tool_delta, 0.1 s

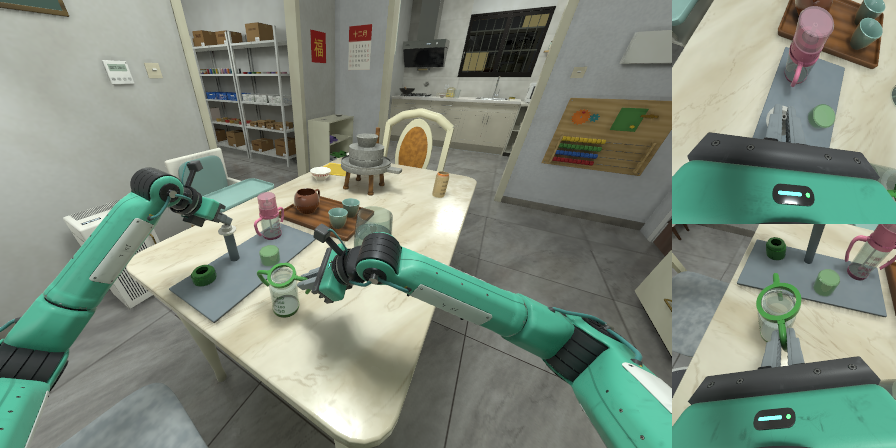R -71 404 408, -70 62 35, 25 -24 94, 10. L -317 353 601, 26 74 62, 92 0 -38, 7. Base. Camera 1263, 0 52 85, 100 0 0

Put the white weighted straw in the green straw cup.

R495496504512500515490 L500500500500500500497 B500500500
